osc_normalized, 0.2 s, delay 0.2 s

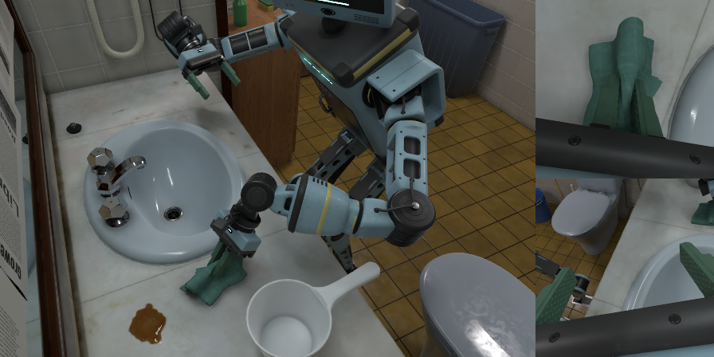R 463 -19 1053, -32 80 -51, 89 44 13, 110. L 637 379 855, 58 12 -81, 21 -98 0, 13. Camera 760 892 1631, -31 -65 -69, -91 42 1

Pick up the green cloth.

[0.000, 0.000, 0.000, 0.000, 0.000, 0.000, -1.00, 0.258, 0.045, 0.042, 0.016, -0.044, -0.001, 0.88]
